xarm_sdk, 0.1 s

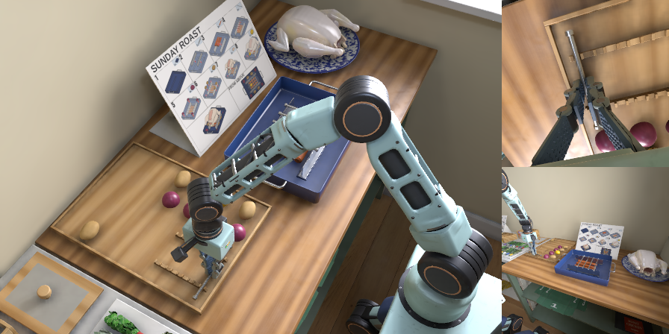R 498 140 37, 0 1 -100, 100 -2 0, 6. Base. Camera 130 609 1148, 31 -55 -78, -87 -49 0
arm.set_servo_cartesian([498.4, 140.2, 37.5, -180.0, -0.4, 88.9])
arm.set_gripper_position(38)
base.move(0.0, 0.0, 0.0)

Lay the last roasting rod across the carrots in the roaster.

arm.set_servo_cartesian([498.9, 133.6, 61.3, -180.0, -0.5, 87.9])
arm.set_gripper_position(0)
base.move(0.0, -0.1, 0.0)
